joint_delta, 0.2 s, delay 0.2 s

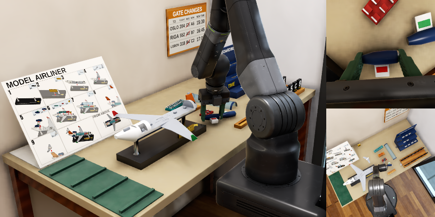R joints 25 39 108 -6 22 -161, 426 -253 26, 16 -12 -98, -61 -79 0, 62. Torso joints 422. Base. Camera -334 923 596, 61 -71 -36, -77 -64 -4

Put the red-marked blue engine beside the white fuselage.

R498397468522634476490 B500500500
